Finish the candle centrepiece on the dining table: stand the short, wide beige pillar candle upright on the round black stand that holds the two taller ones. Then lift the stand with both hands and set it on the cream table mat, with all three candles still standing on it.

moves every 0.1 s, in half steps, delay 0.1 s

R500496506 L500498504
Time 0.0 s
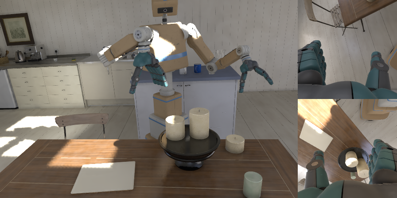C520 R488583540500600500580500560157t500404681i543593684m514593684r486593684l457593684e431549592 L670619616514581443415539534157t500597680i543407683m514407683r486407683l457407683e627603721

R502496504500498500500t500506500i500494500m500494500r500494500l500494500
R504498502498496500500t500511500i500489500m500489500r500489500l500489500
R508500500498490498500t500511500i500489500m500489500r500489500l500489500 L500496502
R512500500496482498500t500510499i500489500m500489500r500489500l500489500
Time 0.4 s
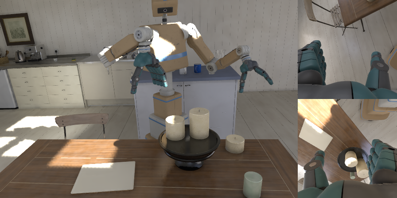C520 R489584540501600499578500563145t500412681i543584684m514584684r486584684l457584684e432550592 L670619616514581443415539535157t500597680i543407683m514407683r486407683l457407683e627603720

R518500496494476498500t500509499i500496500m500496500r500496500l500496500
R524502494494470498500t500503499i500496499m500496499r500496499l500496499
R528504494494466496500t500503499i500497499m500497499r500497499l500497499
R530504492492466496500t500502500i500499500m500499500r500499500l500499500
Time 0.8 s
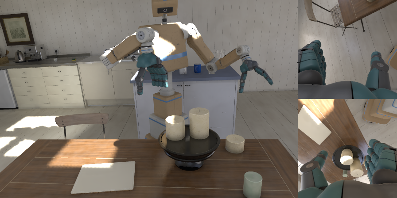C520 R495585538503600496562501578132t500419681i543577683m514577683r486577683l457577683e436554590 L670619616514581443415539535157t500597680i543407683m514407683r486407683l457407683e627603720

R530502492492466498500t500513502i500495501m500495501r500495501l500495501
R530502494492464498500t500502500i500498500m500498500r500498500l500498500
R532502494492464498500t500510502i500494501m500494501r500494501l500494501
R532502494492466498500t500497499i500501500m500501500r500501500l500501500
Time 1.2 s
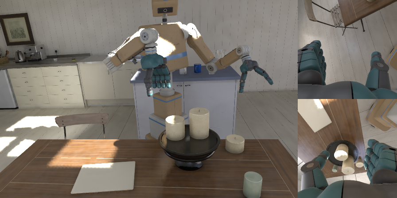C520 R502586535506599492539505592123t500425681i543574684m514574684r486574684l457574684e441558589 L670619616514581443415539534157t500597680i543407683m514407683r486407683l457407683e627603720

R532502494492466498500
R532502494492466500500
R534502495492466500500i500501499m500501499r500501499l500501499
R534500495492466500500
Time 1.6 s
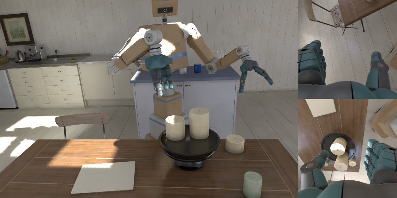C520 R509588533509599488513510599126t500423681i543575684m514575684r486575684l457575684e447563587 L670619616514581443415539534157t500597680i543407683m514407683r486407683l457407683e627603720

R534500497490466500500
R534500497490464500500
R536500497492464500500
R536500497492466500500
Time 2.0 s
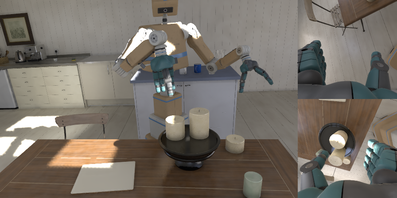C520 R516588531512598486489516598127t500423681i543575683m514575683r486575683l457575683e452566587 L670619616514581443415539534157t500597680i543407683m514407683r486407683l457407683e627603720

R536500497492466502500
R538500497492466502500
R538500497492466502500
R538500497490466502500
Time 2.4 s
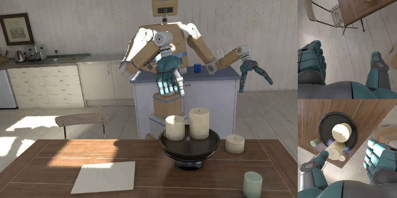C520 R525589529515598484460521589127t500423681i543575683m514575683r486575683l457575683e462570586 L670619616514581443415539534157t500597680i543407683m514407683r486407683l457407683e627603720

R538498499490466502500
R538498499492466502500
R540498499492466502500
R542498499492466502500
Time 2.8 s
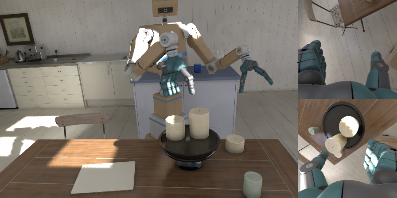C520 R533590528517597483440525576127t500423681i543575683m514575683r486575683l457575683e468572585 L670619616514581443415539534157t500597680i543407683m514407683r486407683l457407683e627603720

R542500499492466502500
R542498501492464502500
R542498501492466504500
R542498501492466504500
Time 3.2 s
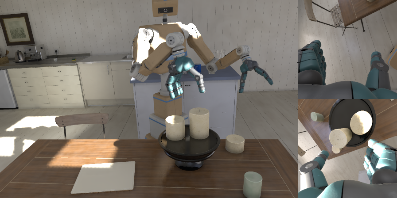C520 R543591527520596482420526553127t500423681i543575683m514575683r486575683l457575683e480574585 L670619616514581443415539534157t500597680i543407683m514407683r486407683l457407683e627603720

R544498501492466504500
R544498501492466504500
R544498501492466504500
R544498503492466504500
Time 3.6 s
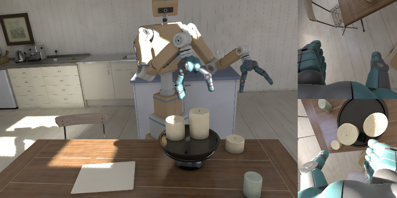C520 R553591526521596483408525528127t500423681i543575683m514575683r486575683l457575683e489574586 L670619616514581443415539534157t500597680i543407683m514407683r486407683l457407683e627603720

R546498503492466504500
R546498503492466504500
R546498503492466504500
R546498503492464504500
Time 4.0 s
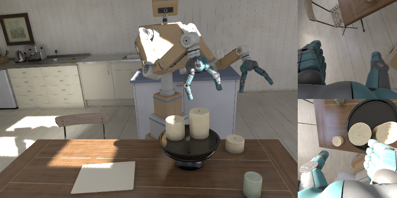C520 R563592526522596484403523501127t500423681i543575683m514575683r486575683l457575683e499573586 L670619616514581443415539534157t500597680i543407683m514407683r486407683l457407683e627603720

R546496503494464504500
R546496503494466504500
R546498503492466504500
R546498503492466504500
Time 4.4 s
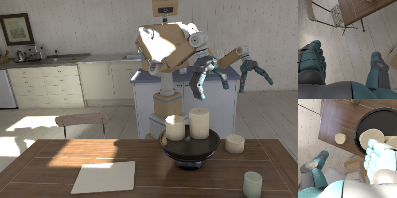C520 R573592526523596485405519477127t500423681i543575683m514575683r486575683l457575683e506571587 L670619616514581443415539534157t500597680i543407683m514407683r486407683l457407683e627603720

R546496505492466504500
R546496505492466504500
R546496505492466504500
R546496505492466504500
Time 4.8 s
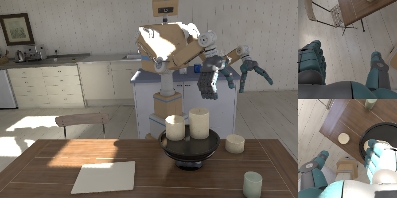C520 R585592526523596487415513448127t500423681i543575683m514575683r486575683l457575683e517566589 L670619616514581443415539534157t500597680i543407683m514407683r486407683l457407683e627603721

R544496505492466504500
R544496505492466504500
R542496503492468504500
R540496505492468504500
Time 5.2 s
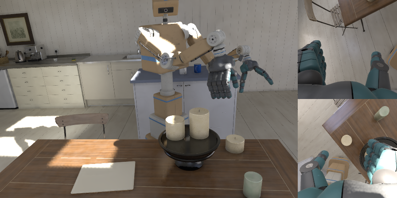C520 R595592527522597487431506427127t500423681i543575683m514575683r486575683l457575683e526560590 L670619616514581443414539534157t500597680i543407683m514407683r486407683l457407683e627603721

R534494505492470504500
R528494502492476504500
R518496502494484502500
R510496504496490500500
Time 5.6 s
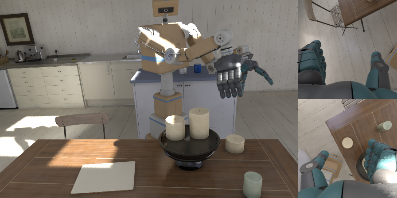C520 R602592527522597487446501416127t500423681i543575683m514575683r486575683l457575683e531555591 L670619616514581443414539534157t500597680i543407683m514407683r486407683l457407683e627603721

hold
R498494502500498500500
R496496502
hold
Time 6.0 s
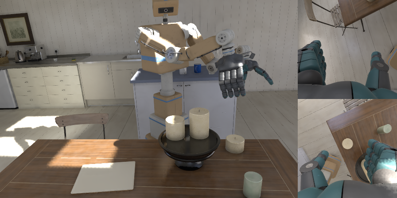C520 R603591527522597487449500414127t500423681i543575683m514575683r486575683l457575683e532554592 L670619616514581443414539534157t500597680i543407683m514407683r486407683l457407683e627603721

hold
R494500504 L498500502
R494508504e506498500 L498506502e502508490
R496518504e506508500 L496518502e502518490
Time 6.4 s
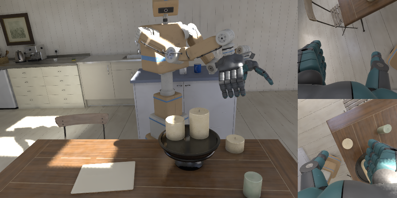C520 R603593527522597487449500414127t500423681i543575683m514575683r486575683l457575683e532555592 L670620617514581443415539534157t500597680i543407683m514407683r486407683l457407683e627604721

R496528502e508518498 L496528500e502528488
R496534502e508524498 L498536500e502536490
R496544502e506532500 L498544502e500542490
R496552504e506536500 L498550502e498544492
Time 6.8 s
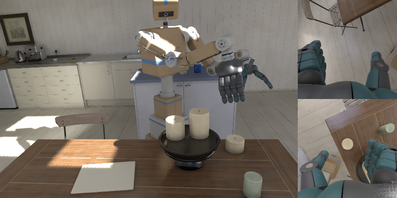C520 R603600527522597487449500414127t500423681i543575683m514575683r486575683l457575683e532561591 L670628617514581443414539535157t500597680i543407683m514407683r486407683l457407683e627610721

R496546504e506534500 L496544500e498542492
R496542502e506532498 L496540500e500540490
R496538502e508530498 L498538500e502540490
R496540504e508532498 L498540502e504540490
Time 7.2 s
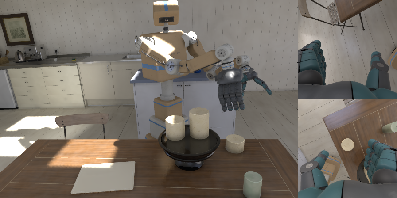C520 R603612527522597487449500414127t500423681i543575683m514575683r486575683l457575683e532574591 L670640617514581443414539534157t500597680i543407683m514407683r486407683l457407683e627623721

R496540504e508532498 L498538502e504540490
R496540502e506532498 L498540502e502540490
R496540502e506532498 L498540500e502540490
R496536502e508530496 L498536500e504538490
